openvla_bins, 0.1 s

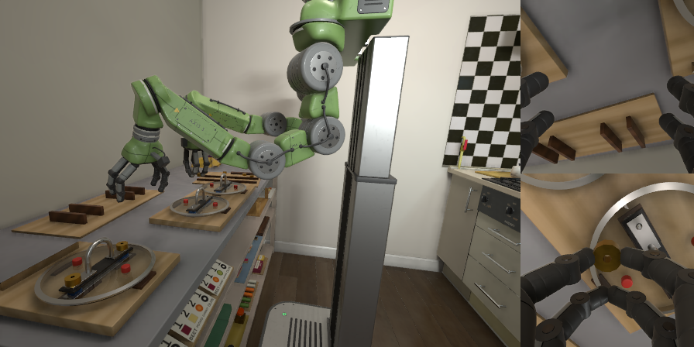R -244 -1 940, -3 97 22, 71 18 -68, 17, tips 19 -16 146, 18 17 146, -18 5 146, -18 -5 146. L -326 42 667, -31 87 39, -57 16 -81, 96, tips 18 56 146, 18 -56 146, -18 -55 147, -18 56 147. Base. Camera 344, 3 -98 -22

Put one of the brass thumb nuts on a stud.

129 131 109 128 128 128 4 128 128 128 128 128 128 128 128 128 128 128 128 128 128 128 128 128 128 194 128 128 128 128 128 128 128 128 128 128 128 128 128 128 128
